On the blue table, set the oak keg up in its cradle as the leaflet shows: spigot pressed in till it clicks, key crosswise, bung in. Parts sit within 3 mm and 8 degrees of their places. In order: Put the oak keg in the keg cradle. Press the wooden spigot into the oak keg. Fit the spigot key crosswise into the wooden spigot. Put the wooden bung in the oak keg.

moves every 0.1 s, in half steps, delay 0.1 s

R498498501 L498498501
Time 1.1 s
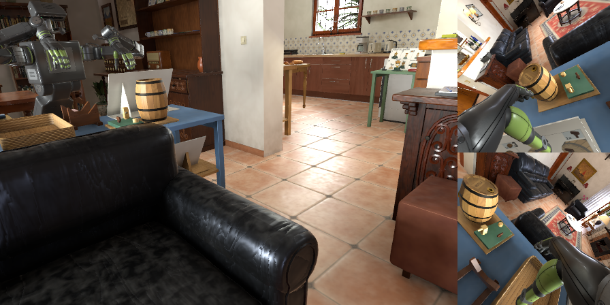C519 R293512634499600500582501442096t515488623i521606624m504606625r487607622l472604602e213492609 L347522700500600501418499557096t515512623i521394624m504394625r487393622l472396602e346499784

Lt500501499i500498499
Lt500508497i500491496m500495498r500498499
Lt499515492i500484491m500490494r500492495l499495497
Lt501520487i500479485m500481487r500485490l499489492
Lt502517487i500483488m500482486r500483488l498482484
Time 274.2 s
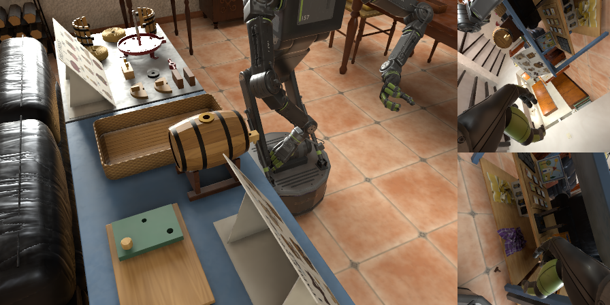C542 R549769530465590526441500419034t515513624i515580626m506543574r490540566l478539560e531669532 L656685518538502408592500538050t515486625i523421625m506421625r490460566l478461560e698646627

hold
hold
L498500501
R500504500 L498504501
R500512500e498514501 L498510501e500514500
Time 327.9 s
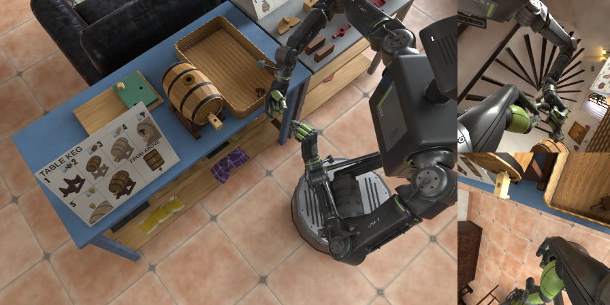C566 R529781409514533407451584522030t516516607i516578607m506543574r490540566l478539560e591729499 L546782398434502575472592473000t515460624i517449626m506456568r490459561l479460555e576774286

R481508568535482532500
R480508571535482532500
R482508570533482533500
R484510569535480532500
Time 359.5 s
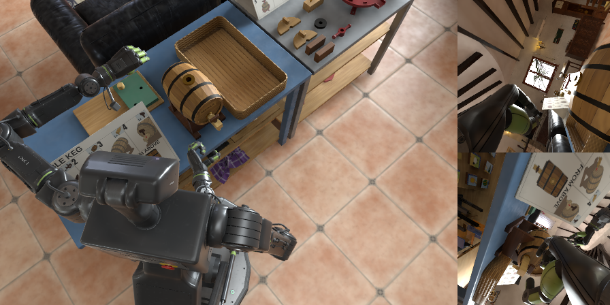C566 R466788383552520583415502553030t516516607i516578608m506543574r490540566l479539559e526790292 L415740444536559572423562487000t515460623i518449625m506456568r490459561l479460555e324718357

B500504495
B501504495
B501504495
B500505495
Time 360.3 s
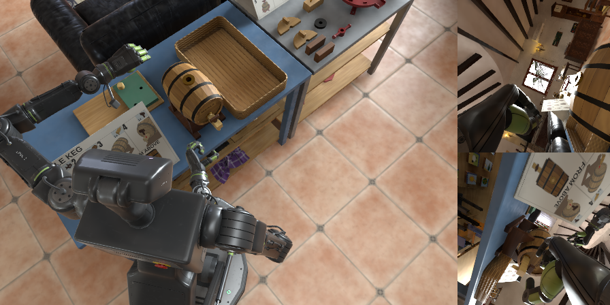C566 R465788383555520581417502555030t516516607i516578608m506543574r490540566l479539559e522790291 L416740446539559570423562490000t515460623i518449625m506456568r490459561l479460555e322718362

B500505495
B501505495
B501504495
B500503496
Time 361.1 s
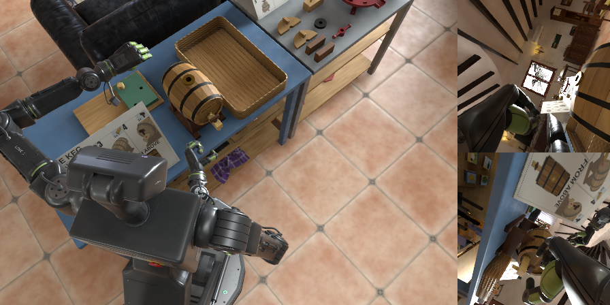C566 R465788383557520580418502557030t516516607i516578608m506543574r490540566l479539559e519790290 L417740448541559569422563492000t515460623i518449625m506456568r490459561l479460555e321718366

hold
hold
L485508505492496502500
L463522515485492505500t500502500i499498500m500500501
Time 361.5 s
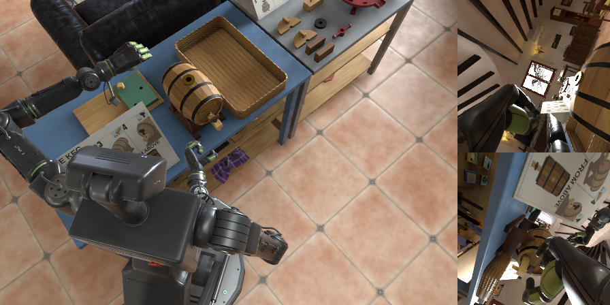C566 R465788383557520580418502557030t516516607i516578608m506543574r490540566l479539559e519790290 L415741448539561568422562489000t515460623i518449625m506456568r490459561l479460555e320717366

L438538527473486508500t500513501i498485502m500500504r500500502l500500502
L418552538463482511500t500522501i498477501m500500506r500501505l501502503
L406556544459480512500t500520501i498477500
L406560544459480512500r500500502l500501502e507490506
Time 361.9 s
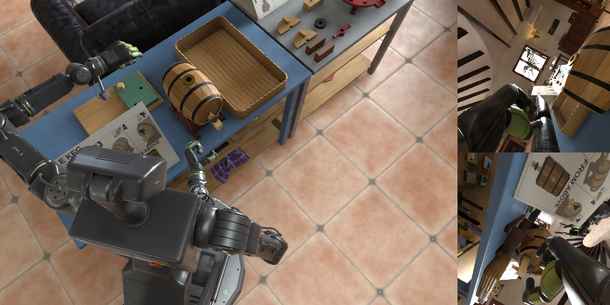C566 R465788383557520580418502557030t516516607i516578608m506543574r490540566l479539559e519790290 L398753456527579555421550466022t515479625i515428626m506456574r490460565l479462558e319716364

L408562543459478512500r500500501
L411564541459478512500i500499500
L426578535459480512500l500499501
L440592528460480514500
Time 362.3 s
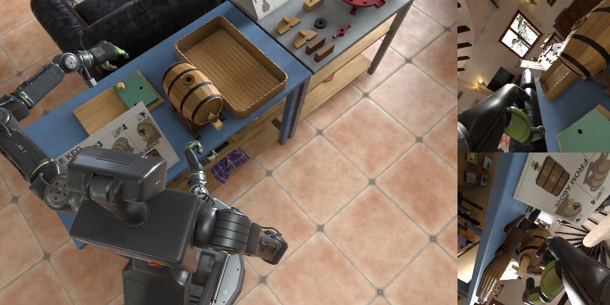C566 R465788383557520580418502557030t516516607i516578608m506543574r490540566l479539559e519791290 L378769464513595530425529440029t515484625i515422626m506456574r490460566l478461559e324716370

L452602520462480513500
L459604517464480512500t500499500i500501500e554522545
L471584509472484511500
L483554506481490507500
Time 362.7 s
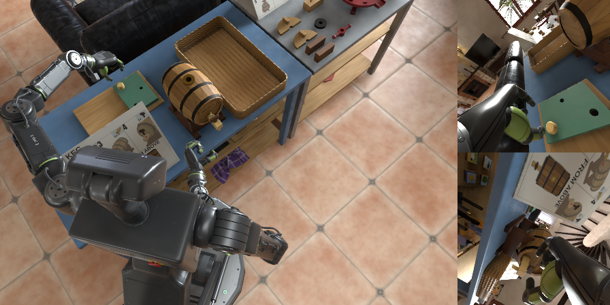C566 R465788384557520580418502557030t516516607i516578608m506543574r490540566l479539559e519790289 L368791467502600504433504426029t515483625i515423626m506456574r490460566l478461560e334720379

L489528501491494504500
L497504499
hold
hold
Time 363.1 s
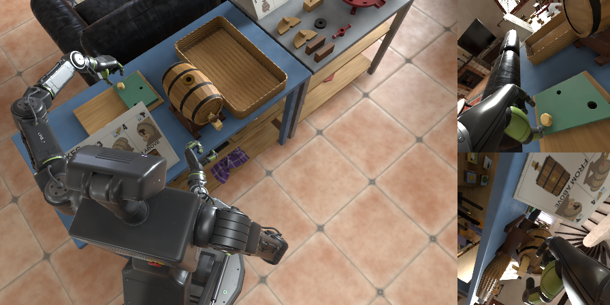C566 R465788383557520580418502557030t516516607i516578608m506543574r490540566l479539559e519790289 L366795467500600500435500424028t515483625i515423626m506456574r490460566l478461560e337722381

hold
hold
L502496499
L502496499
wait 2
L502514499t500496499i500505499
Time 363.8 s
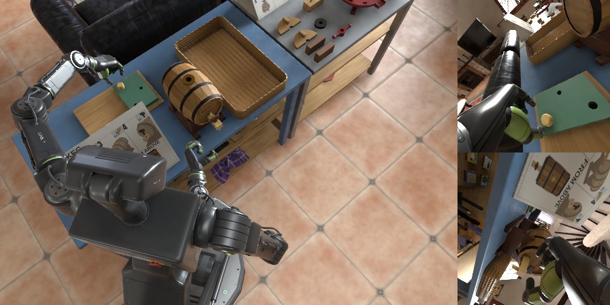C566 R465788383557520580418502557030t516516607i516578608m506543574r490540566l479539559e519790289 L366795467500600500435500424028t515483625i515423626m506456574r490460566l478461560e337722381

L502534499t501492499i501509499m500500498r500500498l501500498
L502550499t500497499i500504499m500501500r499500500l501500500
L502554499500498500500t500501500i500498500m500500501r500500501
L501544497r500500501l500500501
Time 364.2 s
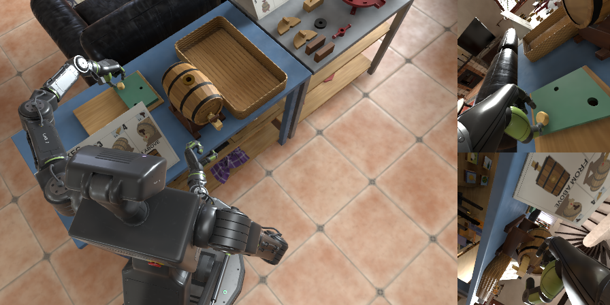C566 R465788383557520580418502557030t516516607i516578608m506543574r490540566l479539559e519790289 L366805468500600500435500424021t515479624i515429625m506457574r490460566l479461559e340729382

L503526496
L501510497
L501500497
hold
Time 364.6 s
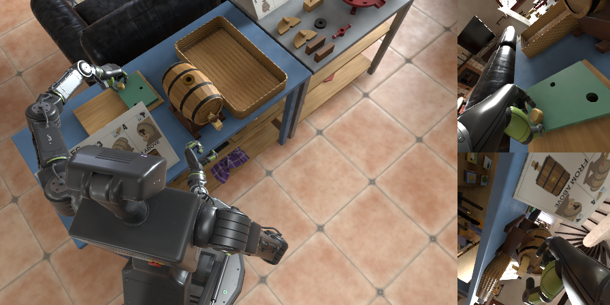C566 R465788383557520580418502557030t516516607i516578608m506543574r490540566l479539559e519790289 L367809468500600500435500424024t515480624i515426625m506456575r490460566l479461560e342732382

hold
Lt500496500i500504500
hold
Lt500496500i500504500
Lt500496500i500504500
Li500504500
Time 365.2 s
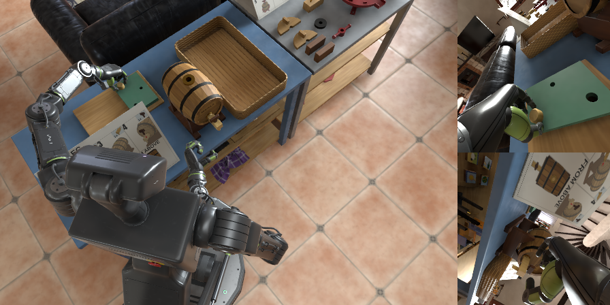C566 R465788383557520580418502557030t516516607i516578608m506543574r490540566l479539559e519790289 L367809468500600500435500424018t515476624i515430625m506456575r490460566l479461560e342732382

Lt500497500i500505500
Lt500497500i500505500
Lt500501500i500501500
Lt501494499i501507498m500500498r500500499l500500499
Lt501487497i502513496m500500497r500500497l500500497
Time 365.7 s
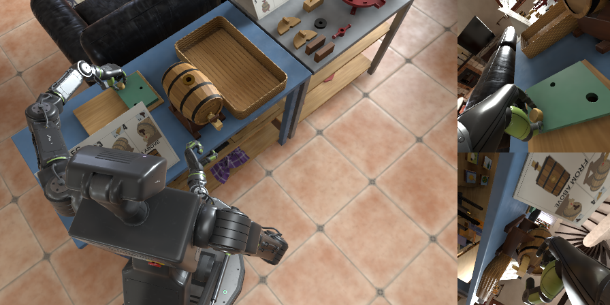C566 R465788383557520580418502557030t516516607i516578608m506543574r490540566l479539559e519790289 L367809468500600500435500424015t515474624i515433625m506456574r490460566l479461559e342732382

Lt501483495i502516495m500500497l501500497
Lm500500497r500500497
Lt502483495m500500497r500500497l501499498
Lt502484496i502516496m500500497l501500498
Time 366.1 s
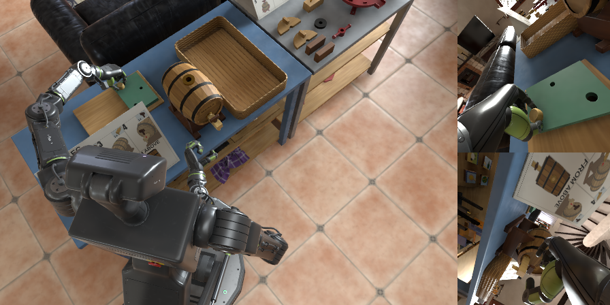C566 R465788383557520580418502557030t516516607i516578608m506543574r490540566l479539559e519790289 L366809468500600500435500424013t515473624i515434625m507456570r490460562l479460556e342732382

Lm500500497r500500497l500500498
L501494497m500500497r500500497l500500498
L501486497
L504474498i502516495m500500497r500499497l500499498
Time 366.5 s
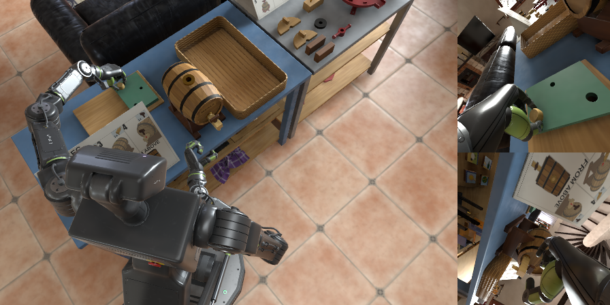C566 R465788383557520580418502557030t516516607i516578608m506543574r490540566l479539559e519790289 L367808468500600500435500424013t515473624i515434626m507456567r490460559l479460554e341731382

L507456497e488466499
L516440492
L540426481m500499498r500499499l500499499
L561418469
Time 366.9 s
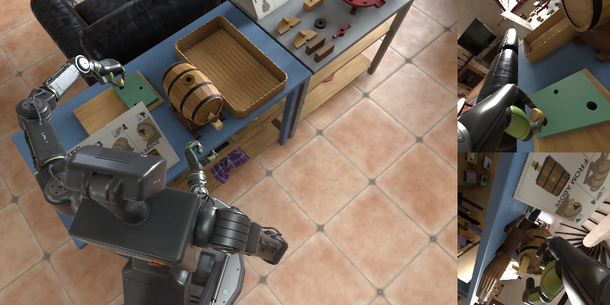C566 R465788383557520580418502557030t516516607i516578608m506543574r490540566l479539559e519790289 L371797466500600500436500424013t515473624i515434625m507456564r490459557l478459552e337722381

L578410464e486426489
L583410461r499499499e497428495
L585408460e503440496
L583410461498502501500e507450497
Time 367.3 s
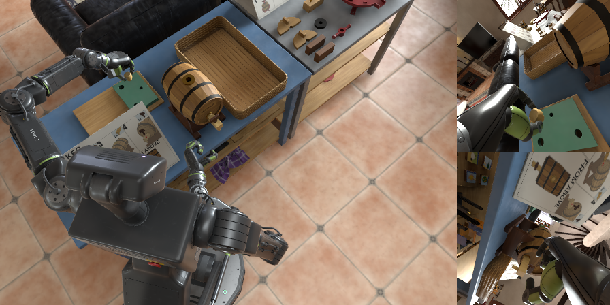C566 R465788383557520580418502557030t516516607i516578608m506543574r490540566l479539559e519790289 L388777458500600500436500424013t515473624i515434625m507455563r490458556l478458551e335706379

L583410461
L586410462
L588412461
L591416460e537444505
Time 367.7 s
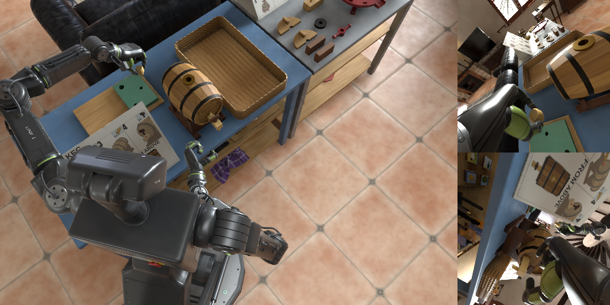C566 R465788383557520580418502557030t516516607i516578608m506543574r490540566l479539559e519790290 L407758450500600500435500424013t515473624i515434625m507455563r490458556l478458551e340695379

L596426460e547446507
L603436461e555452510
L608442461497502499500e565456512
L609444460e571458511
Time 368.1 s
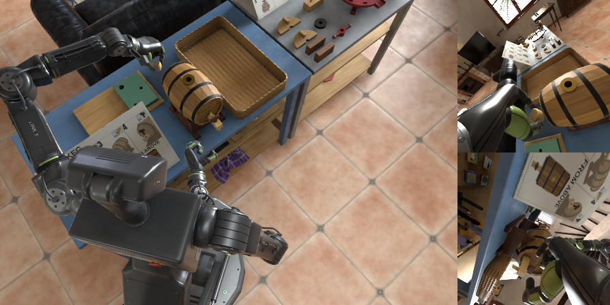C566 R465788383557520580418502557030t516516607i516578608m506543574r490540566l479539559e519790290 L429744442500600499435499424013t515473624i515434625m507455563r490458556l478458551e352684381

L606454462e572464508
L594468465499502498500e567474506
L565500474
L535532486
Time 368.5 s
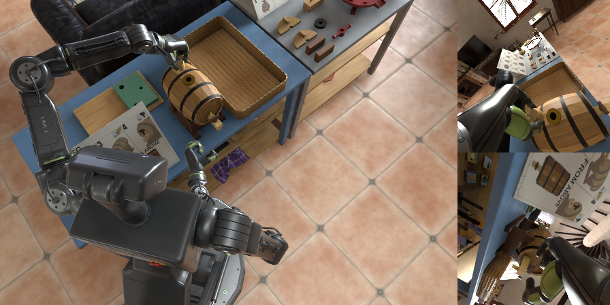C566 R465788383557520580418502557030t516516607i516578608m506543574r490540566l479539559e519790290 L449738435500600499434499425013t515473624i515434625m507455563r490458556l478458551e366678383

L514542491
L503534496
L499518498
hold
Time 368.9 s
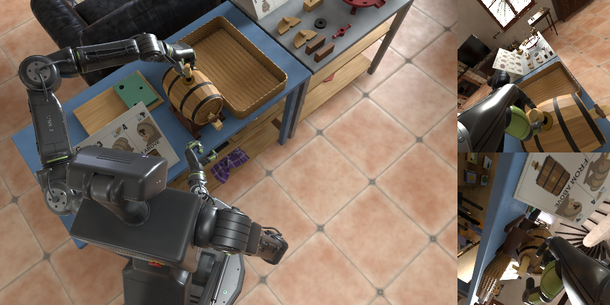C566 R465788384557520580418502557030t516516607i516578608m506543574r490540566l479539559e519790290 L451746435501600498434499425013t515473624i515434625m507455563r490458556l478458551e368681384

hold
Lt501484495r500499500
hold
hold
L496498497
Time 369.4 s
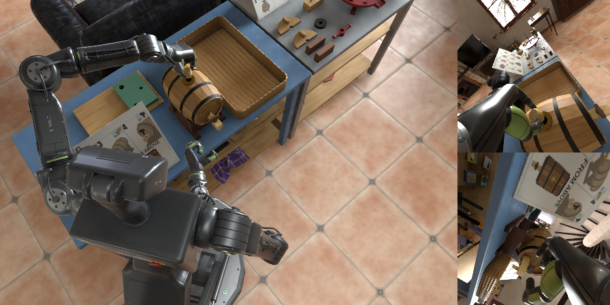C566 R465788383557520580418502557030t516516607i516578608m506543574r490540566l479539559e519790290 L451746435501600498434499425013t515473624i515434625m507455563r490457556l478458551e368681384

hold
hold
hold
L499504498503500501500
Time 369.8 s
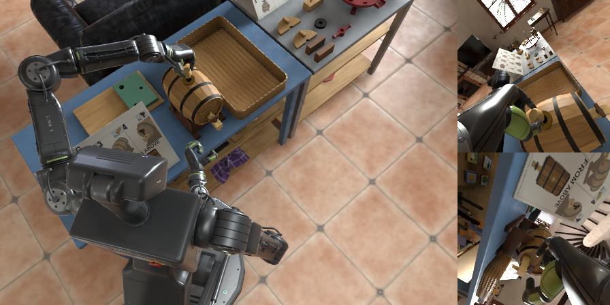C566 R465788383557520580418502557030t516516607i516578608m506543574r490540566l479539559e519790290 L451746435501600498434499425013t515473624i515434625m507455563r490457556l478458551e367681384

L500512500504500500500
L500516500
L497516499503500501500
L497508499
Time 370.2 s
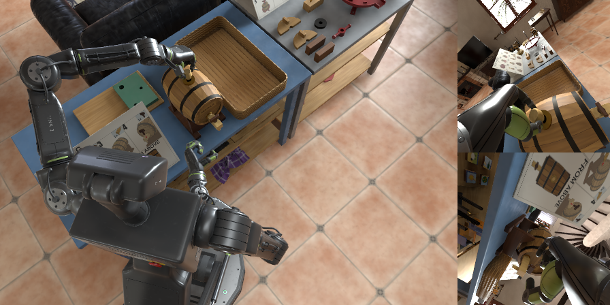C566 R465788383557520580418502557030t516516607i516578608m506543574r490540566l479539559e519790290 L450749435500600501434501425013t515473624i515434625m507455563r490457556l478458551e367681385

L499500498502500499500
L501498497
hold
hold
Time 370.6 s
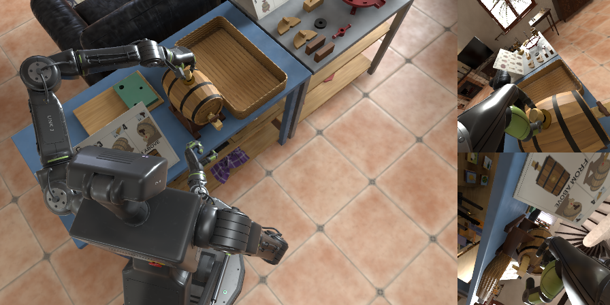C566 R465788383557520580418502557030t516516607i516578608m506543574r490540566l479539559e519790290 L450750435501600502434502425013t515473624i515434625m507455563r490457556l478458551e367681385

L499500498
L499502498
L499506498499500498500
L499506498e503500501
L499508498
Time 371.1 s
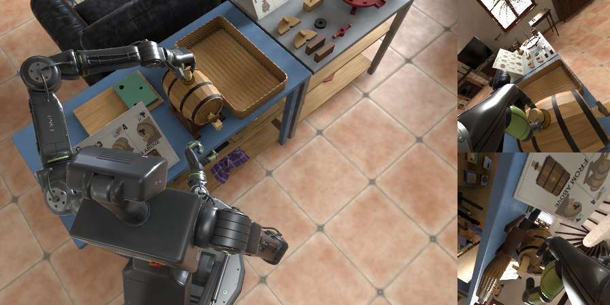C566 R465788383557520580418502557030t516516607i516578608m506543574r490540566l479539559e519790290 L450751435501600501434502425013t515473624i515434625m507455563r490457556l478458551e367682385

L498508496
L500508496
L501508497
L501508497
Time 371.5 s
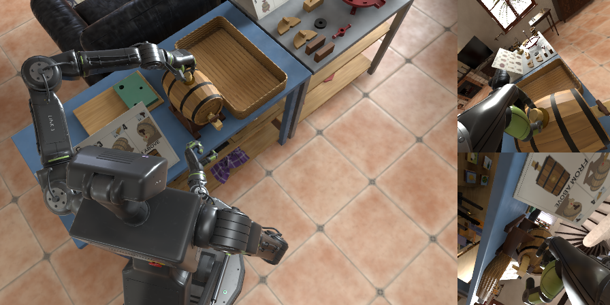C566 R465788383557520580418502557030t516516607i516578608m506543574r490540566l479539559e519790290 L450753435502600501434502425013t515473624i515434625m507455563r490457556l478458551e368682385

L499508498e498512505
L499508498e494518507
L499506498e494518507
hold
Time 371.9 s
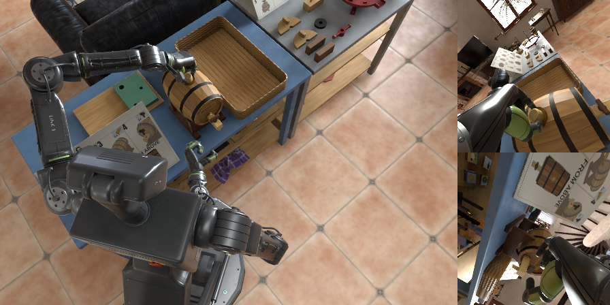C566 R465788383557520580418502557030t516516607i516578608m506543574r490540566l479539559e519790290 L450755435502600501434502425013t515473624i515434625m507455563r490457556l478458551e367685386

hold
Lt500488497i502512496
Lt500496499i501504499
Lt500501500i500499500
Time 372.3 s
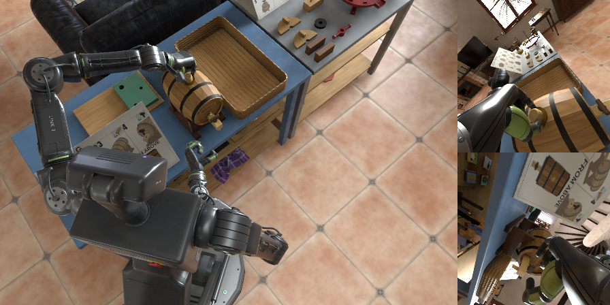C566 R465788383557520580418502557030t516516607i516578608m506543574r490540566l479539559e519790290 L450755435502600501434502425014t514473624i515434625m507455563r490457556l478458551e367685387

Lt500503500i500497500
Lt500505500i500495500
Lt500512501i500488500m500501505r500501502l500501501
Lt501514501i500491500m500501506r500502506l501502505
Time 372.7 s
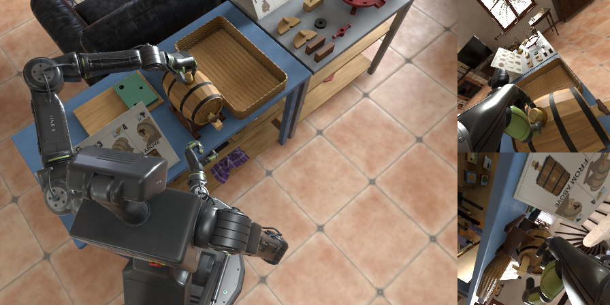C566 R465788383557520580418502557030t516516607i516578608m506543574r490540566l479539559e519790290 L450756435501600501434502425022t514478624i515427625m507455564r490457557l478459552e367685387

Lt501510501m500500506r500501504l500501504
Lt500502500m499500506l500501503
Lt500498500m499501505r500500502l500500502
Lt500497500
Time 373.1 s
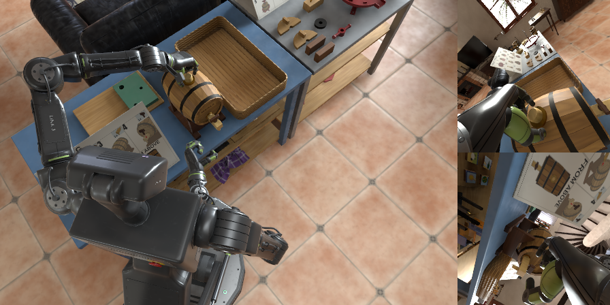C566 R465788383557520580418502557030t516516607i516578608m506543574r490540566l479539559e519790290 L450756435501600501434502425032t515486624i515422625m506456572r490459561l478460556e367685387

Lm500500502r500500502l501500502
L499496498r500500502
L499494498r500500502l500500502
L501494497r500500502
L501490497l500500501
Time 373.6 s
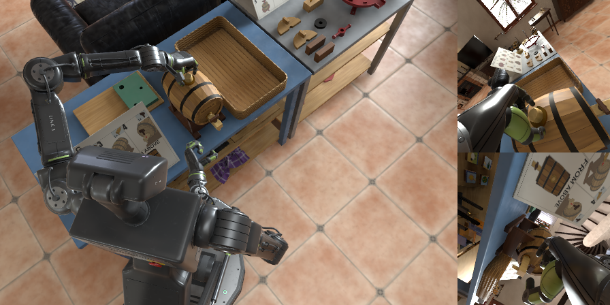C566 R465788383557520580418502557030t516516607i516578608m506543574r490540566l479539559e519790290 L450755435501600501434502425031t515485625i515422625m506456574r490459564l478460559e367685386

L501484497r500501501
L499468498r500501501
L499450498
L499438498
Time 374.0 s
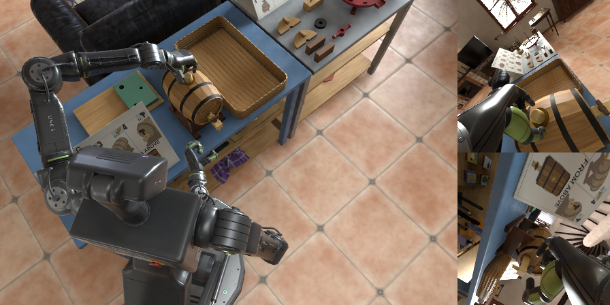C566 R465788383557520580418502557030t516516607i516578608m506543574r490540566l479539559e519790290 L450750435501600501434502425031t515485625i515422625m506456574r490460566l478460559e366683385

L499432498
L498430496e500474487
L498434496
L501448497
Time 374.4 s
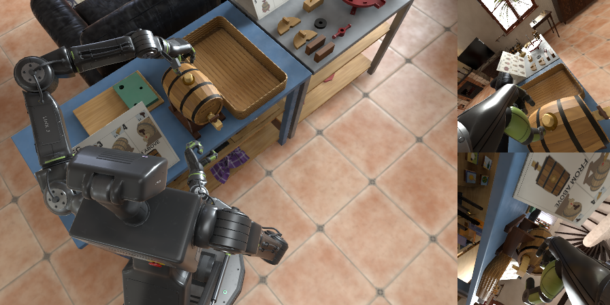C566 R465788383557520580418502557030t516516607i516578608m506543574r490540566l479539559e519790290 L450736435502600501434502425031t515485625i515422625m506456574r490460566l478460559e365678383

L501468497
L499482498
hold
hold
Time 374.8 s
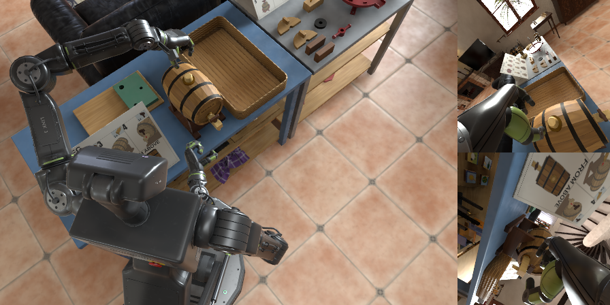C566 R465788383557520580418502557030t516516607i516578608m506543574r490540566l479539559e519790290 L450730435501600501434502425031t515485625i515422625m506456574r490460566l478460559e365677382

hold
hold
hold
L501500497
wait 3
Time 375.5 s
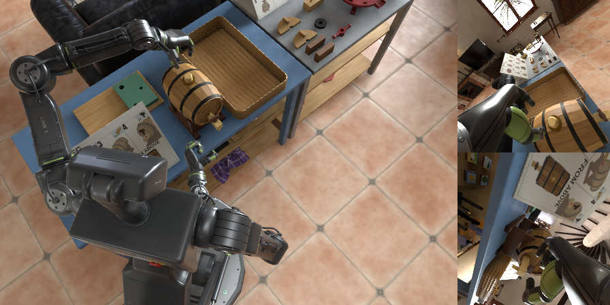C566 R465788383557520580418502557030t516516607i516578608m506543574r490540566l479539559e519790290 L450730435502600501434502425031t515485625i515422625m506456574r490460566l478460559e365677382

hold
hold
hold
hold
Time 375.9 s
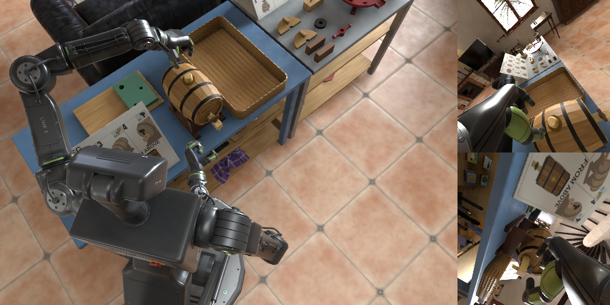C566 R465788383557520580418502557030t516516607i516578608m506543574r490540566l479539559e519790290 L450730435501600501434502425031t515485625i515422625m506456574r490460566l478460559e365677382

hold
hold
hold
hold
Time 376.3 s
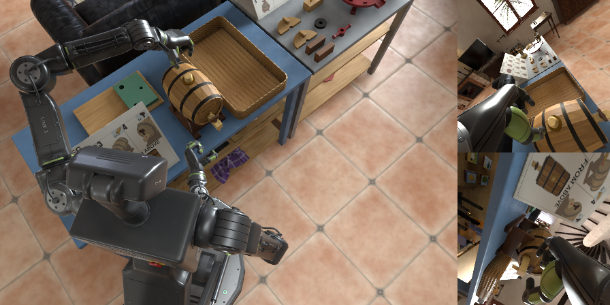C566 R465788383557520580418502557030t516516607i516578608m506543574r490540566l479539559e519790290 L450730435501600501434502425031t515485625i515422625m506456574r490460566l478460559e365677382

done
